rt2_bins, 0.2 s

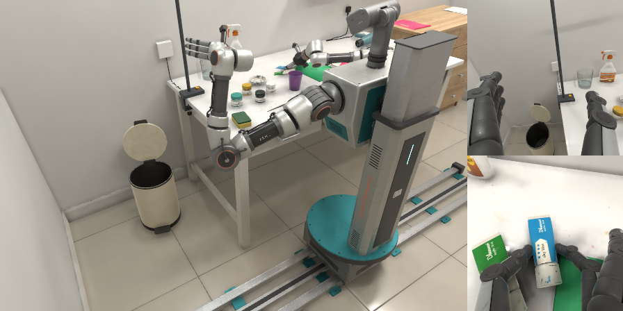R 799 -180 768, 74 17 -64, 29 -95 8, 31, tips 0 -27 144, 23 96 134, 0 21 146, -23 98 133. L 438 503 1117, 99 8 -7, 6 -96 -27, 126, tips 0 76 145, 23 -74 147, 0 -74 147, -23 -74 147. Base. Camera -753 1022 1535, 72 -37 -59, -49 -87 -5

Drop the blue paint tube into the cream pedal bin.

0 127 127 135 128 128 128 224 128 128 128 128 125 130 128 128 128 128 127 129 128 128 128 128 128 128 0 128 128 128 128 128 128 128 128 128 128 128 128 128 128 128
